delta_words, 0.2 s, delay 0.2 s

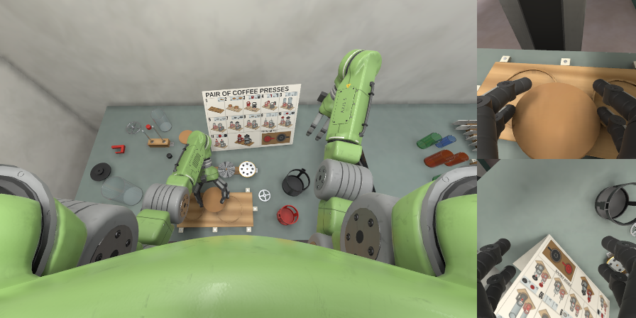R 311 595 411, 0 100 0, -54 0 -84, 105, tips 18 -61 147, 18 60 146, -18 60 146, -18 -60 146. L -106 789 159, 19 59 -79, -98 12 -15, 70, tips 18 49 147, 18 -36 147, -18 -58 146, -18 59 146. Base. Head 0 66. Camera 856, 0 91 40, 100 0 0

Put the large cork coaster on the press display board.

R right 0 open 1t500500500i500500500m500500500r500500500 L right 65 down 15 near 33 tipnear 16 ccw 14 tipleft 2 close 1t500500500i500500500m500518501r500482501 B500500500 E500500
